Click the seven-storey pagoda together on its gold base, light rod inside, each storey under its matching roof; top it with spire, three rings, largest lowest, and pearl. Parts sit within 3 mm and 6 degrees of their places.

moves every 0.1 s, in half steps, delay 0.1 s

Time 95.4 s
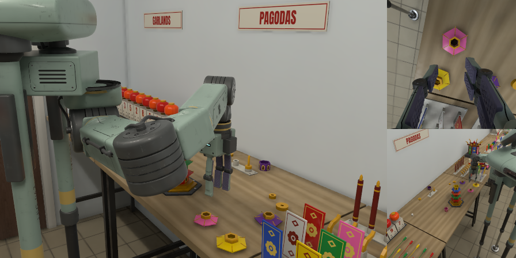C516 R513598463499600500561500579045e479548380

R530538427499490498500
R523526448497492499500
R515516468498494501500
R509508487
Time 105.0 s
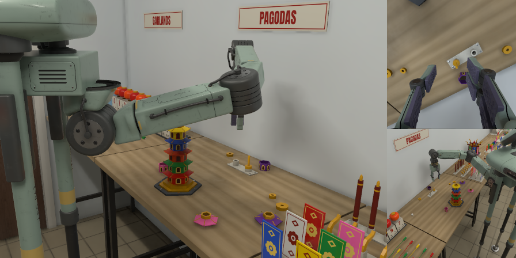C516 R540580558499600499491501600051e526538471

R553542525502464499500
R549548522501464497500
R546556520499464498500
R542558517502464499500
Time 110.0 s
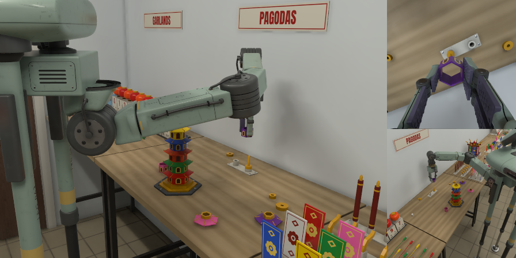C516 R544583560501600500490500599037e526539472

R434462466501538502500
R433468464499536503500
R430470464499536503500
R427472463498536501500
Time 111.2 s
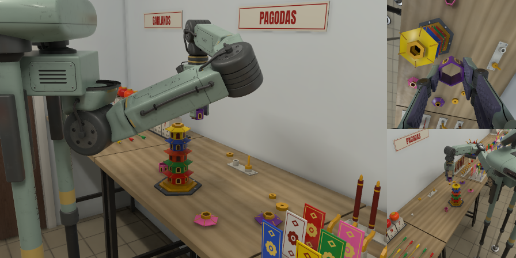C516 R497562534501600501570499571036e519518448

R441500472501530502500e500504491
R456504480500522500500e505510497
R473504487498512501500
R487502496499506503500
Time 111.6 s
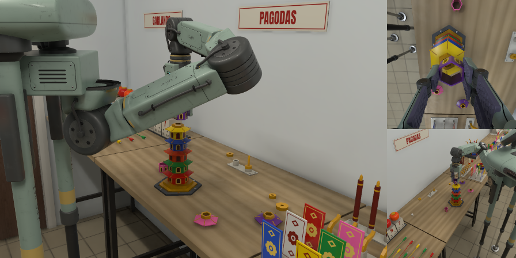C516 R486562528501600500582499557036e519518446

hold
hold
R501508502
R502516504
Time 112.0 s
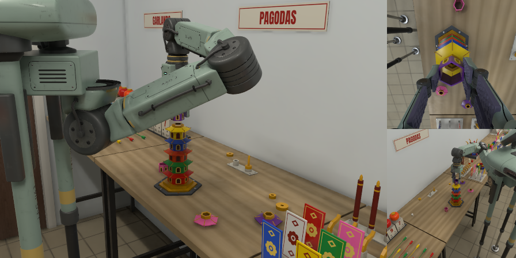C516 R485562528500600500583500555036e519519446

R502520504
R500522500
R500522500
R502524499
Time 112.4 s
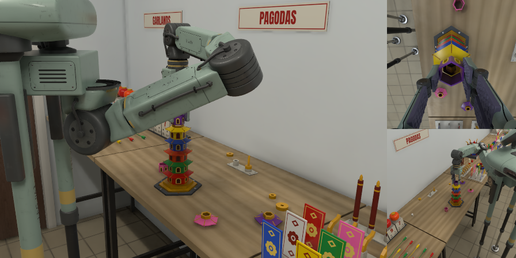C516 R485567529500600500583500555036e520520446

R500524500
R502528499
R502530499
hold
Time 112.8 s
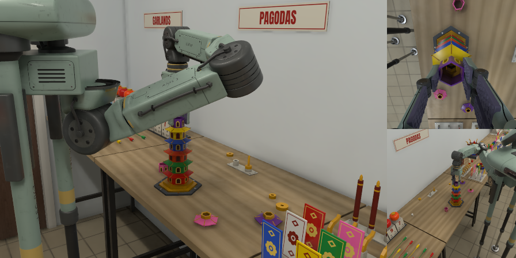C516 R485568529500600501583500555036e520521446

hold
R503518501500500500500
R500508500
R500502500
R500500500500500500511
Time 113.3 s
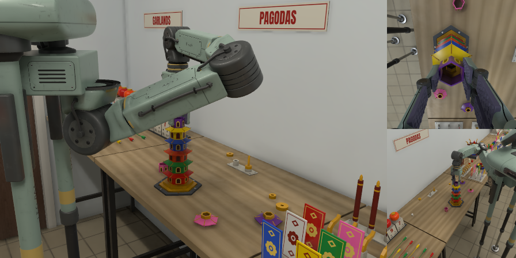C516 R485568529500600500583500555036e520521446

R500498500
hold
hold
R500498500
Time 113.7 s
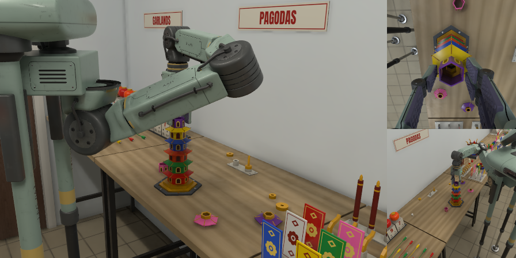C516 R485568529500600500583500555047e520520446

R500486500
R502474499500500500493
R508464494
R521460483500502500500
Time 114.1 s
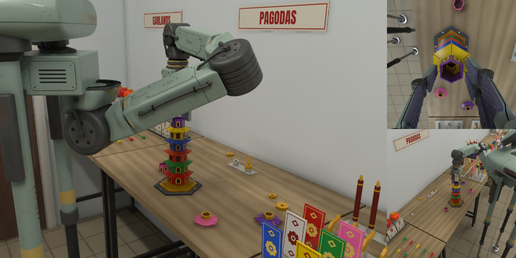C516 R485565528500600500583500555046e520519446

R543478461500504500500
R564502441500506500500
R576518433500508500500
R577526430497508499500
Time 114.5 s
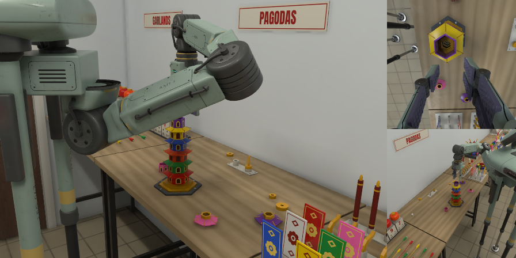C516 R494560520500600501585500553040e518522436

R579530429497508499500e468516418
R579532429499508498500e461512419
R578530427499508498500e459508427
R579530429500506500500e456502435
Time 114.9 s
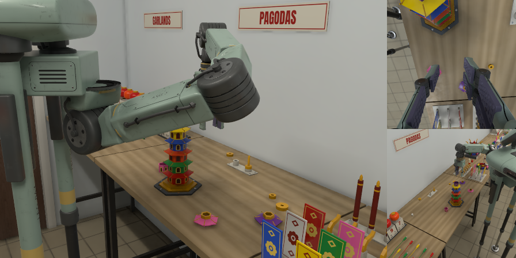C516 R512566505500600500588500547040e513528418

R580530428500508500500
R579530429499508498500
R577530430499508498500e472512463
R577532430499508498500e468494467
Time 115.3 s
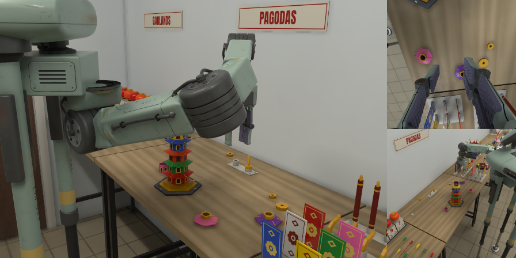C516 R530573490499600500591500542040e505532405

R578536432499508498500e478508473
R573548436499508498500e487524478
R552572456499508498500e495538482
R528592475499508498500
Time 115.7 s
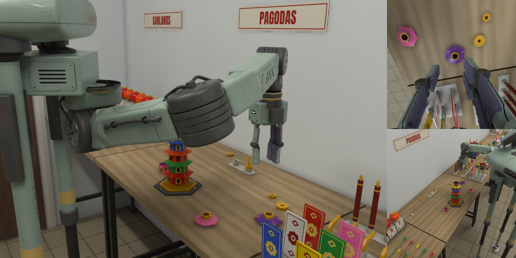C516 R548584473500600500593500536040e500537397

R506596495499508498500
R494590505499508498500
R493564508
R495540507500502500500
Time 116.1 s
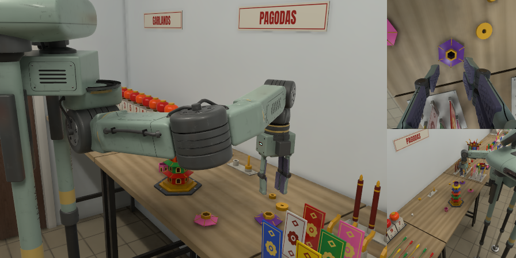C516 R549601472500600500595500531040e501544396

R497518504
hold
R500500500
hold
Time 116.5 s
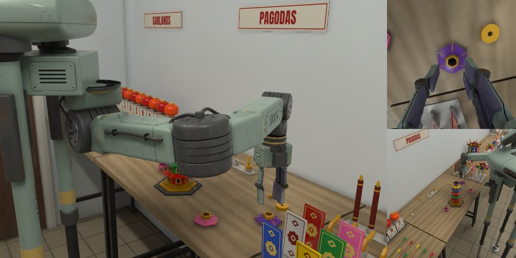C516 R549607473500600500595500530040e501546396

R500502500
R500512500
R503524501502502499500
R503536501
R502544499
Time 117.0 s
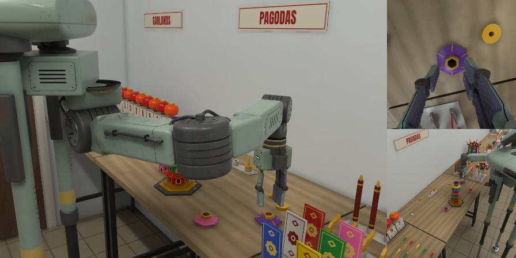C516 R549611473500600500596500529040e501549396

R500538500
R501522502
R501510502
hold
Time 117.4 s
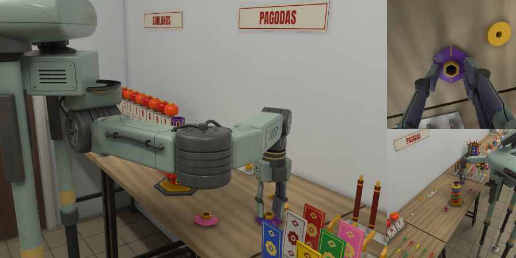C516 R549618473500600500596500529040e502552396

R499500498
R499500498500500500460
hold
hold
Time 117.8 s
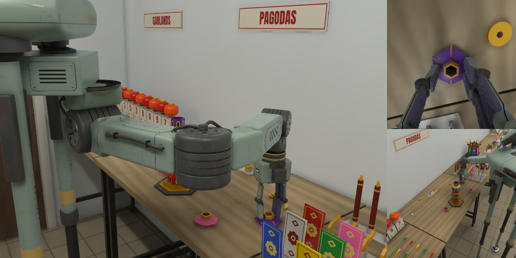C516 R549618473500600500596500529037e502552396

hold
hold
hold
hold
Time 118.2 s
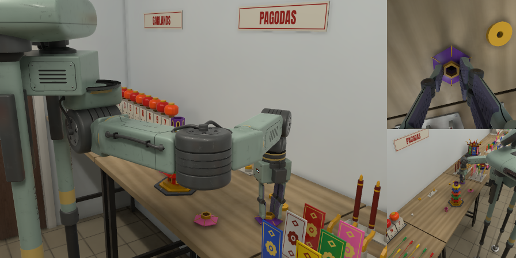C516 R549618473500600500596500529027e502552396

hold
hold
hold
R500488500
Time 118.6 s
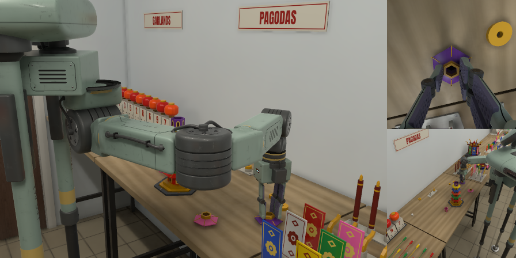C516 R549618473500600500596500529026e502552396

R500472500
R500448500
R500428500500498500500
R500410496498496501500
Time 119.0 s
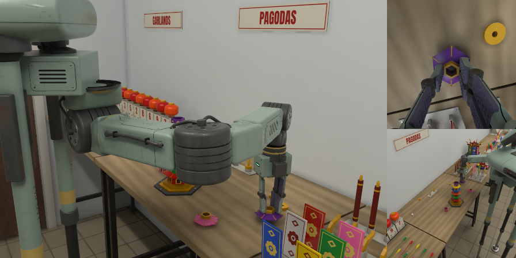C516 R549612473500600500596499529026e501549396

R501404488498492501500
R500406473500492500500
R499410458500492500500
R501414448500490500500
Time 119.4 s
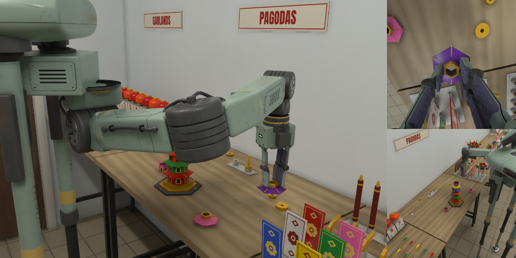C516 R549589469501600500594499534026e497537394

R502416445499490503500
R501416444499492503500
R501416444498492501500
R500414442500490500500e465458493
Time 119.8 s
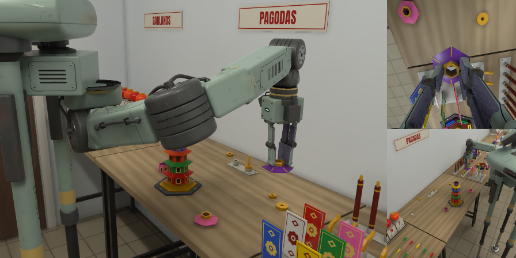C516 R549570457500600500591500541026e490530391

R500420442500492500500e460448496
R502430432498492501500e463462494
R502444419498490501500
R501468408500490500500
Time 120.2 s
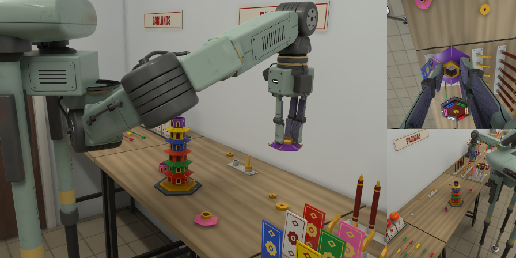C516 R550554444500600500589500546026e484523390

R501488403499492498500
R502500410497492499500e458492483
R501506421498492501500e461484488
R498504443e475496490
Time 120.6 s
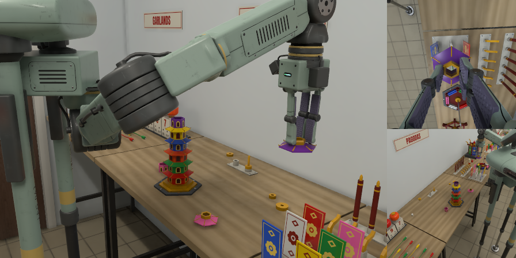C516 R550550424500600500585500553026e475523385

R500504464500498500500e487502493
R501502484
hold
hold
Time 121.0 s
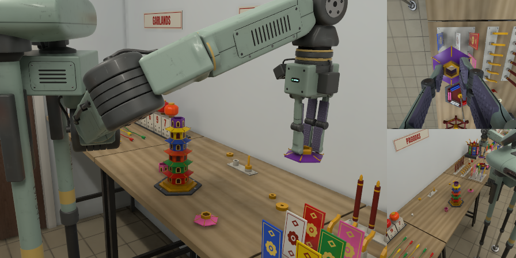C516 R550551415500600500584500555026e472522384

hold
hold
B498503500
B496507500
B495511500
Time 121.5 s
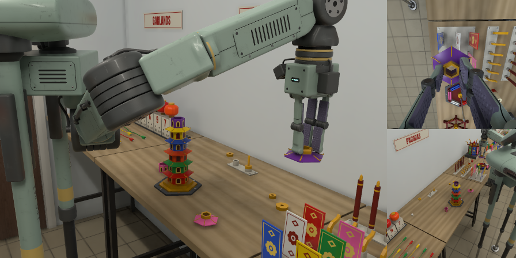C516 R550551415500600500584500555026e472522384

B493514500
B491518500
B490521500
B488524500
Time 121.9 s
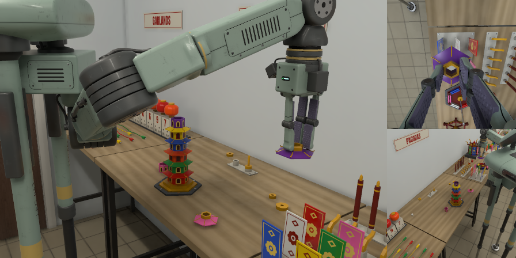C516 R547551421500600500584500555026e468522390

B486527500
B485530500
B484533500
B483534500
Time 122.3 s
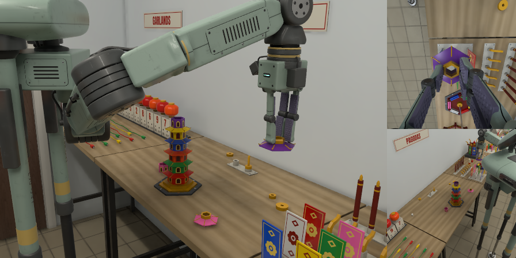C516 R540551433500600500584500555026e462522402

B482536501
B481538501
B481540500
R500500500 B480543500
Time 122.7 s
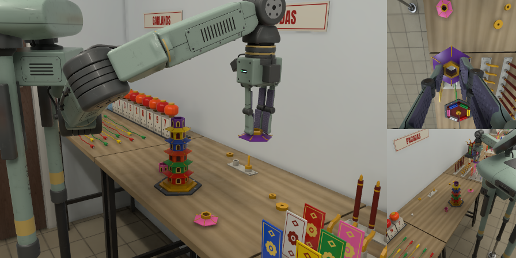C516 R531551448500600500584500555026e453522417

B479543500
B478543500
B478543500
B478544500
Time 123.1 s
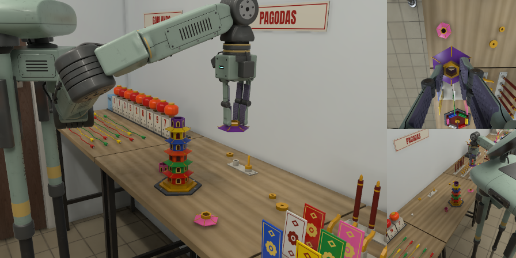C516 R520551467500600500584500555026e442522435

B478545500
B479543500
B480542500
B480541500
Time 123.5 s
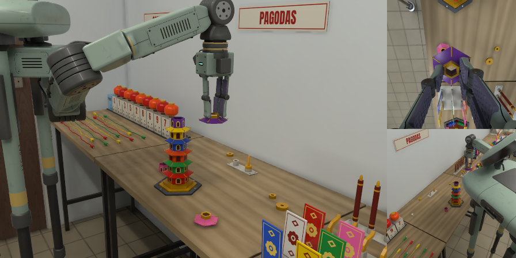C516 R508551488500600500584500555026e429522458

B480541500
B480539500
B481537501
B483534501
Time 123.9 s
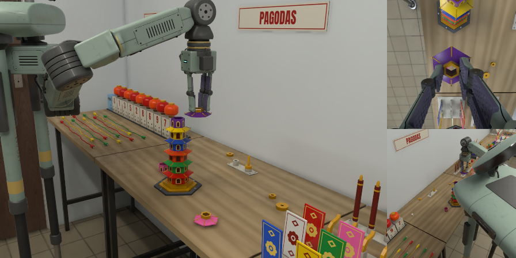C516 R499551503500600500584500555026e421522471

B485532500
B486530500
B487527500
B488523500
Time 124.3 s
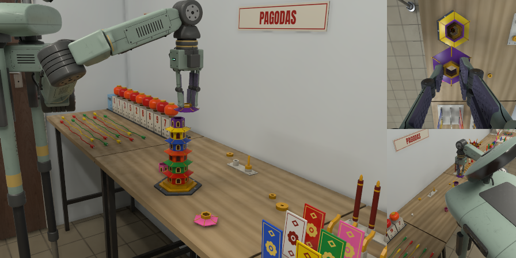C516 R492551517500600500584500555026e413522485

B490521500
B492517500
B493514500
B495510500
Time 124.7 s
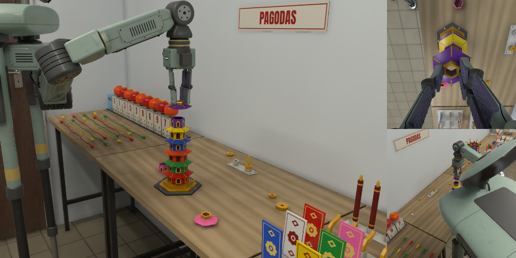C516 R486551526500600500584500555026e408522494

B497507500
hold
hold
hold
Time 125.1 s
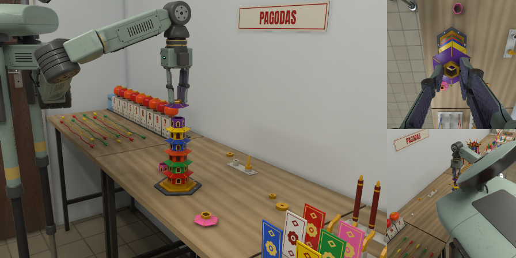C516 R485551529500600500584500555026e406522497

hold
hold
R500508500
R500518500
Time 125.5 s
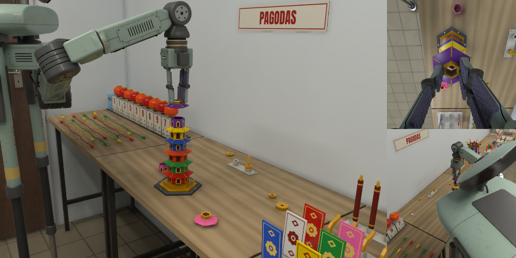C516 R485551529500600500584500555026e406523497

R502522499
R502520499
R500512500
hold
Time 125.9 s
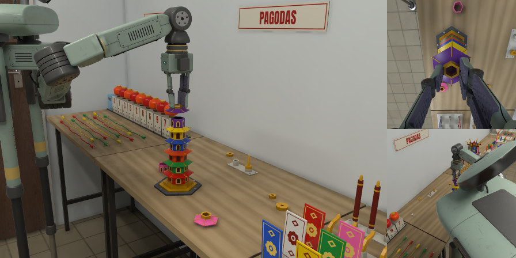C516 R485555529500600500584500555026e406524496

hold
R502508499500498500500
R504516500
R503522501500498500500
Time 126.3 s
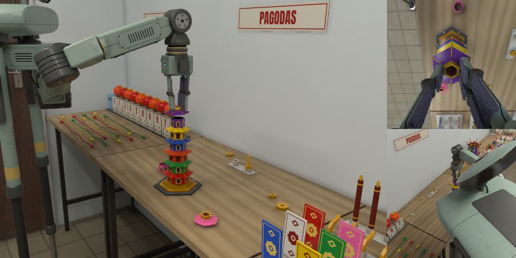C516 R485557529500600500583500555026e406526496

R500522500
R500522500
R502524499
R501530497
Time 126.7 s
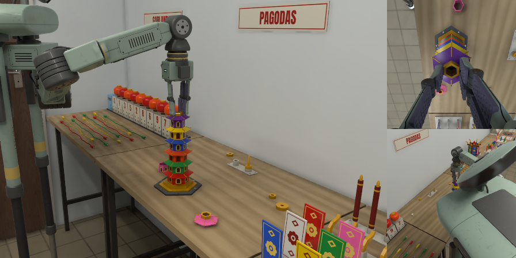C516 R485560529501600500583499556026e406527495

R503536496
R503536496
R504536498
hold
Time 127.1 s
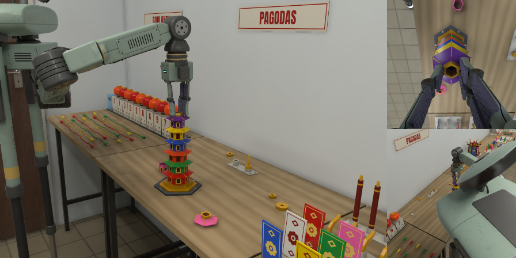C516 R485561529501600500583499556026e406528495

hold
R502520499
R500510500
R500504500
R498500501501500502511
